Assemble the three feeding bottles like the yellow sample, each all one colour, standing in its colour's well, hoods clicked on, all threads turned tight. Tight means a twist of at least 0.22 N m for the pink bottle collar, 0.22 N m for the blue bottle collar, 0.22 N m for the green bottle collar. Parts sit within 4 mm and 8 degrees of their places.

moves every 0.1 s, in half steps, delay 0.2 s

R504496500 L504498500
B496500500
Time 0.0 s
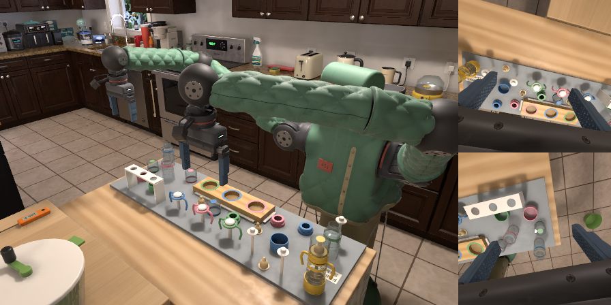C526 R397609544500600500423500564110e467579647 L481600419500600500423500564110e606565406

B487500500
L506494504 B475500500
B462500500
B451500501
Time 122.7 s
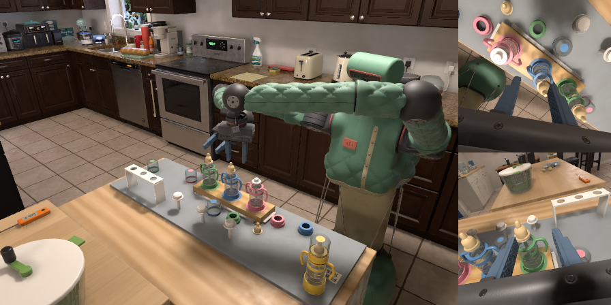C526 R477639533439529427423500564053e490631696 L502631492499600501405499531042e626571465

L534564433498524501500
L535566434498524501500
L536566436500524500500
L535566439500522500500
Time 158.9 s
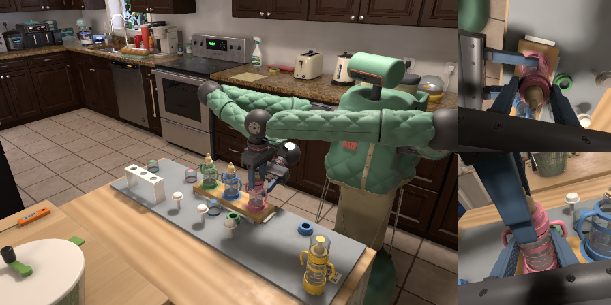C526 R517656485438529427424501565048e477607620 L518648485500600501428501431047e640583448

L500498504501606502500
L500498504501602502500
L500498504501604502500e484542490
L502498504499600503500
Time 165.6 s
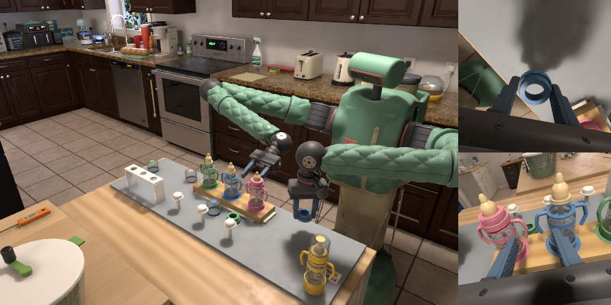C526 R511654504439530427423500564053e476611646 L554662462500600501400500496047e676600427

R486496511 L442424541500474500500
L437432548501472502500e422460542
L430438553501470502500
L429442556498468501500
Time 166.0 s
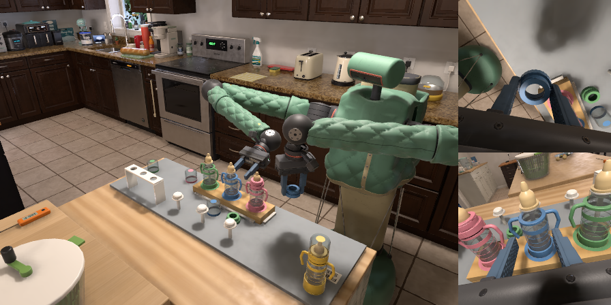C526 R503654510439530427423500564053e478615659 L543645469500600501402501481047e665591433

L428448557498468501500
L426448558500468500500e413472559
L423450557501466502500e411474565
L423450557499466503500e413476568
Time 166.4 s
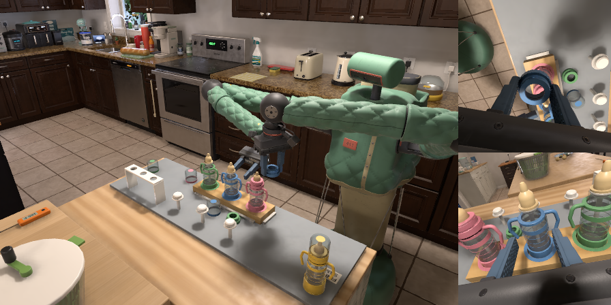C526 R503654510439530427423500564053e478615659 L527633480500600500409500459047e649582444

L424456559499466503500e411484569
L424466559500466500500e410492572
L435494549500472500500e422506560
L450522539501478502500
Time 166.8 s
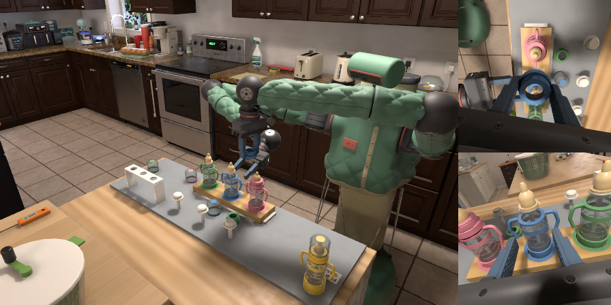C526 R503654510439530427423500564053e478615658 L510623493500600500422500437047e632575458

L469542524499486503500
L485548514501492502500
L496538506500496500500
L500524504
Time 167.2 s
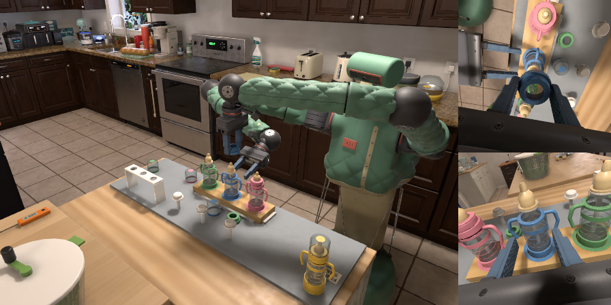C526 R503654510439530427423500564053e477615658 L498626501500600500434500425047e621575466

L502514504
hold
hold
hold
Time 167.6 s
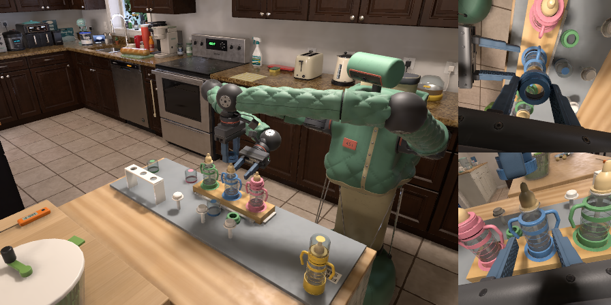C526 R503654510439530427423500564053e477615658 L497633502500600500436500424047e619578466

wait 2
L504498498
R504498498
hold
L504496500
R503496501
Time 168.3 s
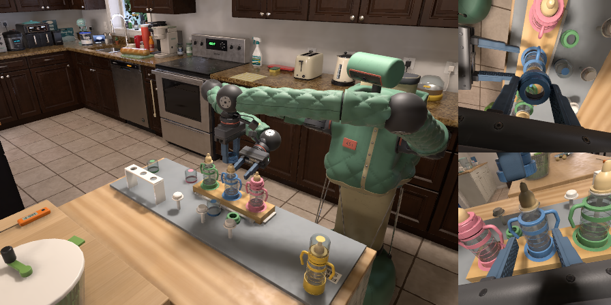C526 R503654510439530427423500564053e477615658 L497634502500600500436500424047e619578466

hold
R497498493 L502502504
R488500484 L501510506
R483502479 L502522504
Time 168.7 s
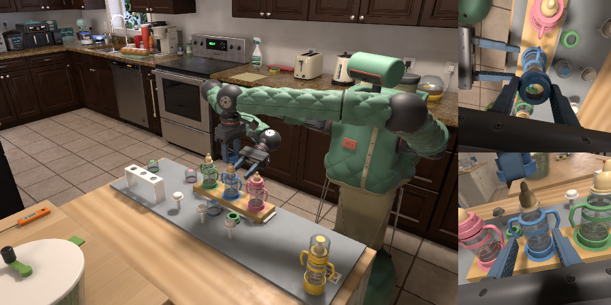C526 R503654510439530427423500564053e477615658 L497633502500600500436500424047e619578466

R485504478 L503528501
R486504480 L503530501
R490502483e498500486 L503526501
R490500485e498500486 L503520501
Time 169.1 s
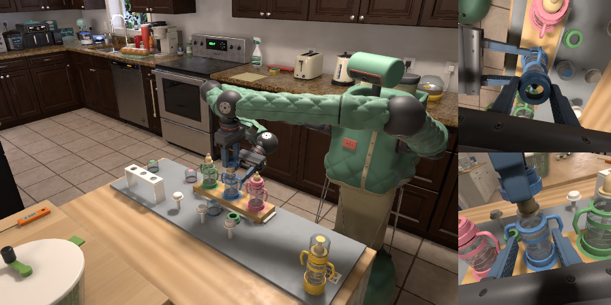C526 R499655505439530427423500564053e477615655 L497639503500600500436500424047e618580465

R491498486e498502486 L504514500
Re498502492 L504512500
L504512500
L503512501
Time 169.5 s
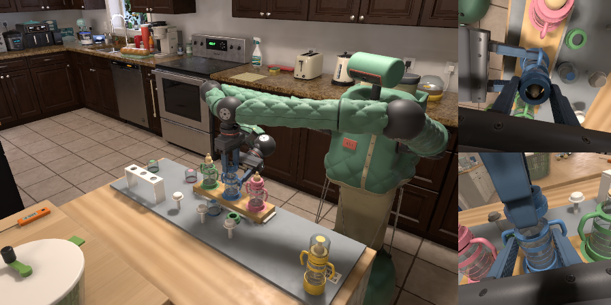C526 R496656502439530427423500564053e476615653 L497644503500600500436500424047e618582464

L503510501
L503510501
R502498499500500500485 L503508501501500502510
L503498501501500502507
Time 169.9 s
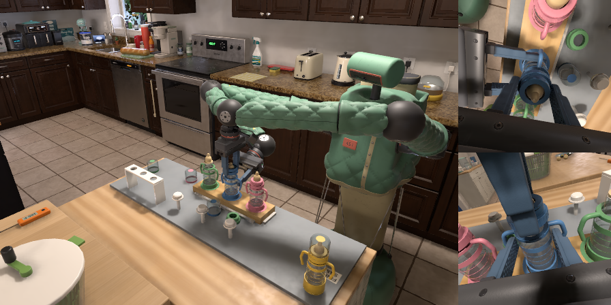C526 R497656502439530427423500564053e477614653 L497647503500600500436500424047e618583464

L504496500
hold
hold
hold
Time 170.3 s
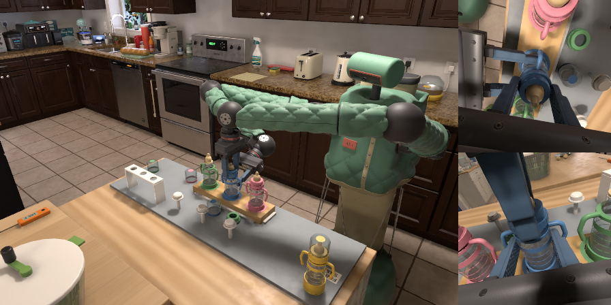C526 R496656502439530427423500564048e476614653 L497647503500600500436500424053e618584463

L503496501500500500488
hold
hold
hold
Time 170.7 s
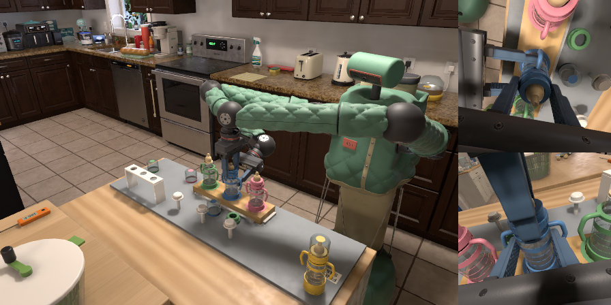C526 R496656502439530427423500564048e477614653 L497647503500600501436500424047e618584463

L504496500500506500500
L504498500500542500500e485520501
L504498500500582500500
L504498500500602500500
L504498500498606501500
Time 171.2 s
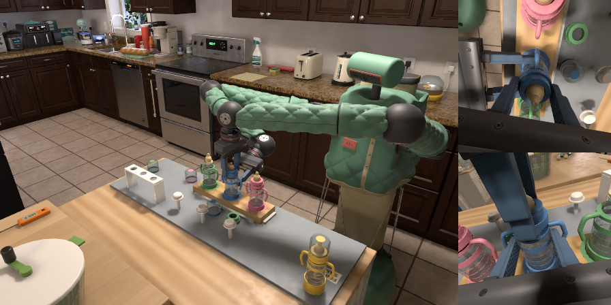C526 R496656502439529427423500564048e476614653 L497647503500600501421500439047e618585463

L504498500499606503500e483540493
L504498500499606503500
L503496501499606503500
L503498501498604501500
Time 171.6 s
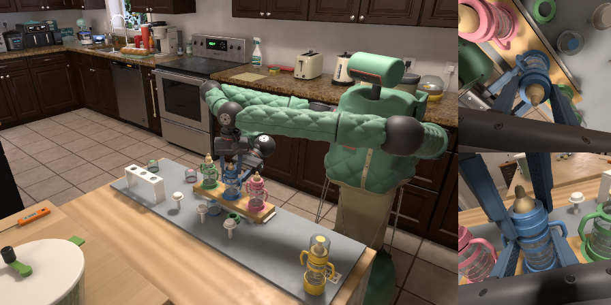C526 R496656502439529427423500564048e476614653 L497648503500600501401500513047e617592459

L502498499499608503500e485536496
L502498499501606502500
L504496498501606502500
L503498501501604502500
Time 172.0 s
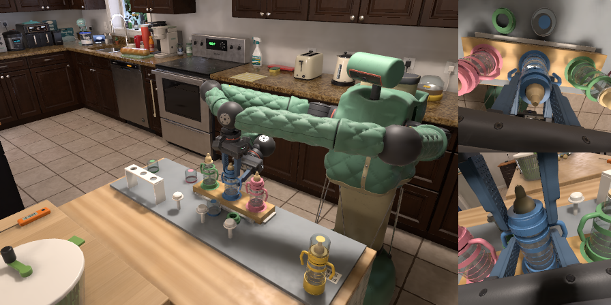C526 R496656502438530427423500564048e476614653 L497648503500600500438500579047e616598457

L503496501501588502500
L503496501501568502500
L503496501501540502500
hold
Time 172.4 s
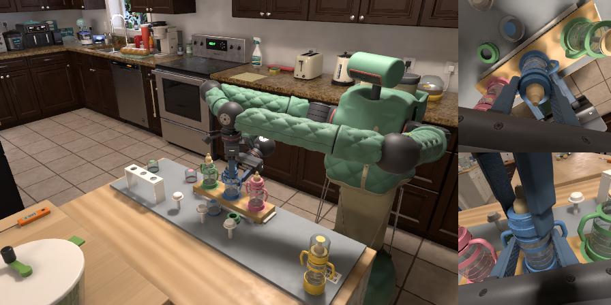C526 R496656502438530427424500564048e477614653 L497648502500600500503500600047e615604456

hold
hold
L501496502501500502513
hold
hold
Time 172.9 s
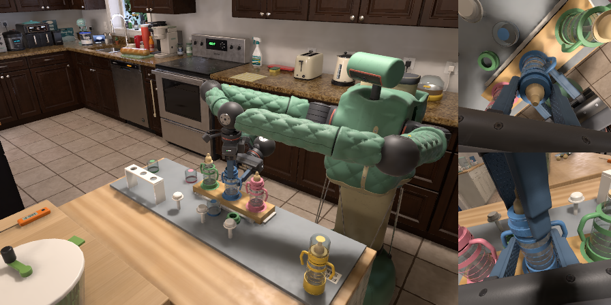C526 R496656502439530427423500564048e477614653 L497648502500600500514500599047e615605455

hold
L504498500500476500500e491498509
L504496500500432500500
L503496501500400500500
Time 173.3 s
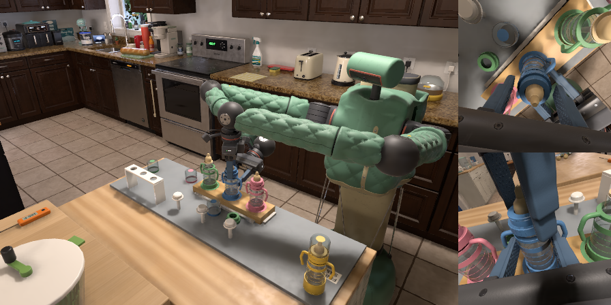C526 R496656502439530427423500564048e476614653 L497648503500600501513499599060e615605455

L503496501500388500500
L503496501500390500500e494482514
L503496501500388500500
L503496501500388500500e494478516
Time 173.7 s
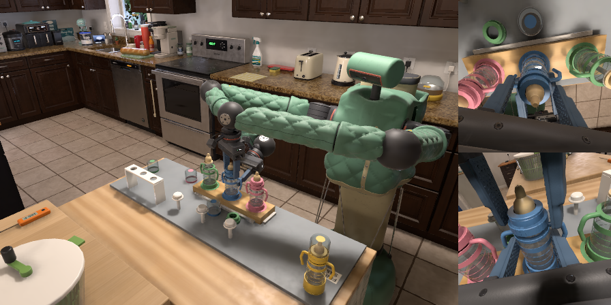C526 R496656502439530427423500564048e477614653 L497648503500600500444500583060e615601456

L504496498500388500500
L504496500501388502500
L503496501501388502500e494480516
L503496501502390499500
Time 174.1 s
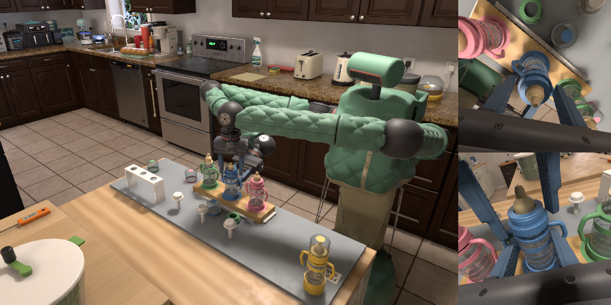C526 R496656502439530427423500564048e476614653 L497648502500600500401500515060e616594459

L503496501502390499500
L503496501500390500500e493474523
L504496498500390500500
L504494500500390500500
